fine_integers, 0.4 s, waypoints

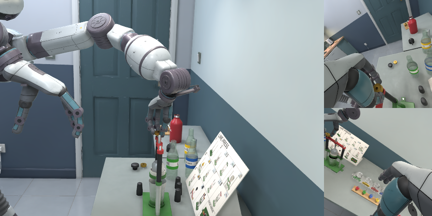R 432 -543 445, 0 0 -100, 100 0 0, 119, tips 21 -14 152, 30 130 154, 6 130 155. L 735 -98 295, 0 0 -100, 50 -86 0, 20, tips 21 -39 152, 30 -80 154, 5 -78 153. Base. Camera 657 -1318 702, 7 97 -25, 100 -6 4
43227,-54251,44499,22205,22219,4,11900,2127,-1355,15192,2995,12956,15361,573,13024,15452,73546,-9817,29460,30319,8180,-84,2037,2126,-3858,15241,2971,-8020,15432,542,-7850,15348,0,0,0

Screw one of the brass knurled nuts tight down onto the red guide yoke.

43249,-54156,44504,22204,22220,-13,11900,2125,-1353,15192,2996,12954,15362,572,13023,15453,73541,-9806,29434,30892,5638,-89,580,2166,-4964,14941,2966,-7258,15212,567,-7652,15280,2,1,0
